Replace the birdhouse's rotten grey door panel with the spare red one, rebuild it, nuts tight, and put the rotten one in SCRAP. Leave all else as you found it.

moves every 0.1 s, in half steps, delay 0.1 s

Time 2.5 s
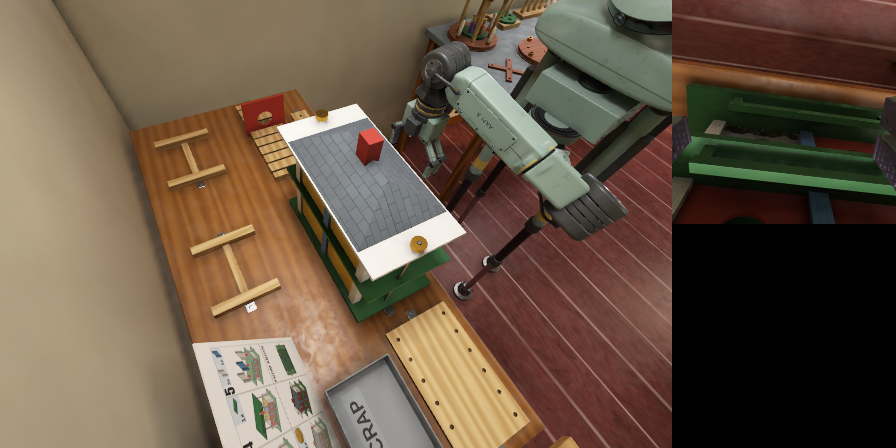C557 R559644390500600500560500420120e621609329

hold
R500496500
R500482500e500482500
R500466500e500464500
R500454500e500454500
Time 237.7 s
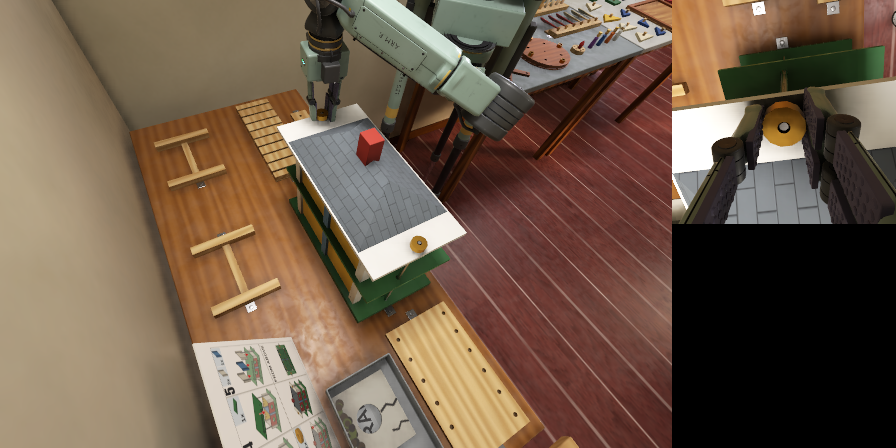C557 R501618397500600501599500514027e582590371

R503500497498612501500e502500499
R503500497498610501500e503498501
R503500497498612501500e498510496
R500500496498612501500e499504498
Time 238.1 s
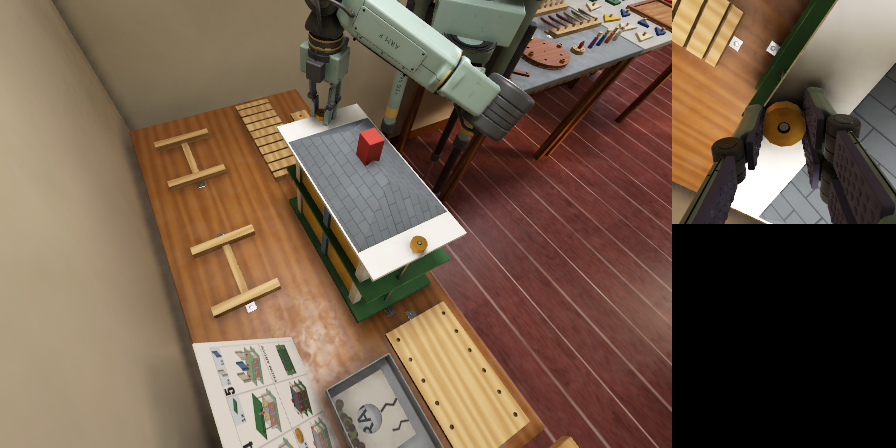C557 R502618397500600501577501436027e582591370

R501500497498612501500e497508497
R501500497498604501510e496512495
R501500497500566500500
R499500498500516500500
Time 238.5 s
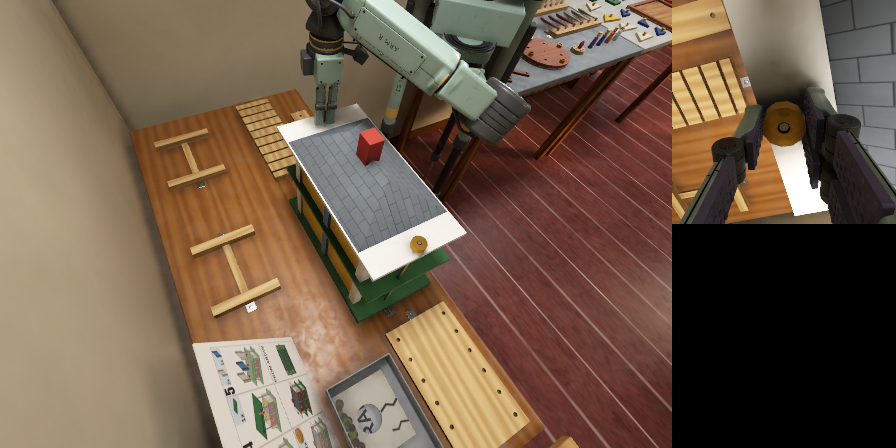C557 R502618396500600500516500401027e581592370

R500500500500460500500
R500500500500414500500e524458515
R500500500500392500500
R500498500500390500500
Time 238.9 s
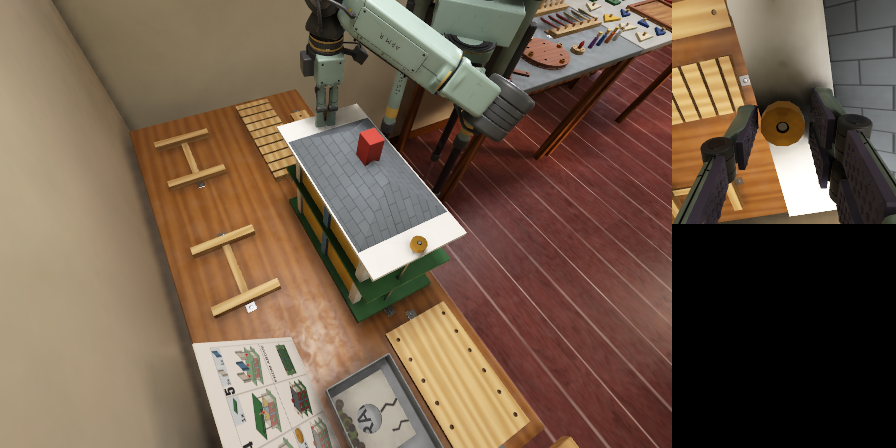C557 R502618396500600500547500412037e584586372

R500500500500390500500e513472514
R500500500500390500500e508484507
R500500500500390500500e501498502
R500500500500388500500e498506496
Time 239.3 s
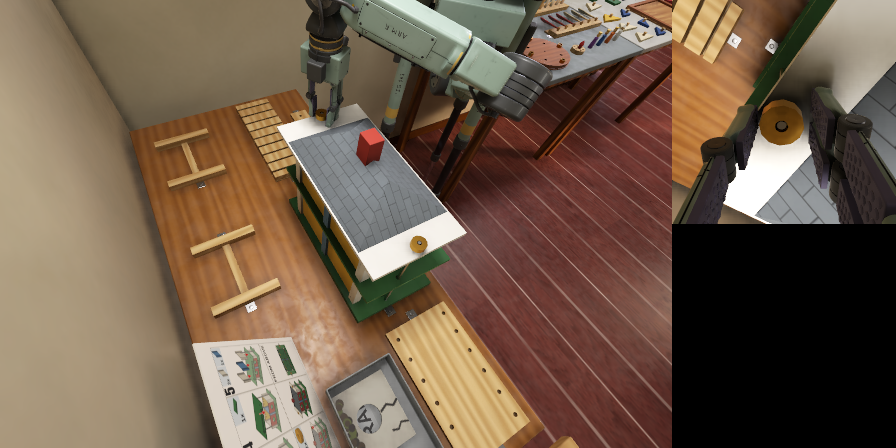C557 R502618396500600500597500475037e586582374

R500500500500390500500e500500500
R500500500500390500500e502500499
R500500500500390500500e498508496
R500500500501388502500e502500499
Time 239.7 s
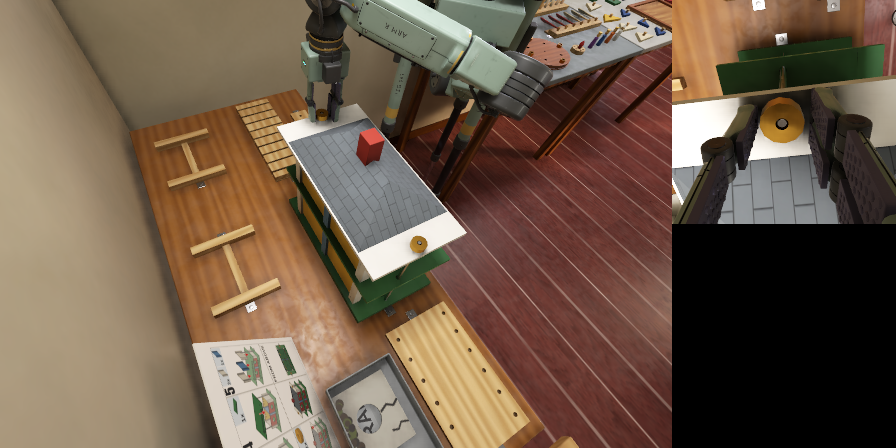C557 R502618396500600500589500546037e586582374

R500500500500388500500e502500499
R500500500500388500500e501496502
R498500501500388500500e501498502
R500500500500388500500e499506498
